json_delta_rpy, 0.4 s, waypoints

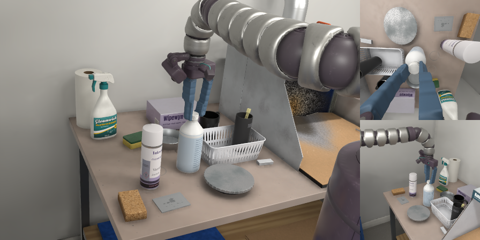R 703 91 214, 1 -1 -100, -21 98 -1, 34. Camera -292 635 710, 81 -42 -41, -42 -90 9

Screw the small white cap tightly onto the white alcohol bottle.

{"arm": {"position": {"x": 9.6, "y": -1.5, "z": -5.9}, "rotation": {"roll": 1.0, "pitch": 0.3, "yaw": -38.7}, "grip": 0.21}}
